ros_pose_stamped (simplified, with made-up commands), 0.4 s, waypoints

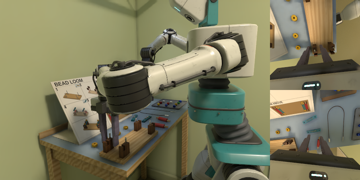R 348 -179 121, 0 0 -100, -55 -84 0, 43. L 426 201 49, -1 0 -100, -96 29 1, 43. Base. Camera 165 774 358, 26 -95 -18, -97 -26 -4
right_pose: {position: {x: 0.3480, y: -0.1793, z: 0.1210}, orientation: {x: -0.959, y: 0.285, z: 0.002, w: 0.002}}
right_gripper: {position: 0.0432}
left_pose: {position: {x: 0.4265, y: 0.2009, z: 0.0490}, orientation: {x: 0.594, y: -0.804, z: -0.003, w: 0.001}}
left_gripper: {position: 0.0435}
base: {forward: 0.0000, left: 0.0000, turn_left: 0.000}

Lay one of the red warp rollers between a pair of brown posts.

right_pose: {position: {x: 0.2678, y: -0.1699, z: 0.0602}, orientation: {x: -0.959, y: 0.267, z: 0.096, w: 0.026}}
left_pose: {position: {x: 0.4068, y: 0.1926, z: 0.1126}, orientation: {x: 0.437, y: -0.900, z: -0.001, w: -0.002}}
base: {forward: -0.0001, left: 0.0000, turn_left: 0.000}
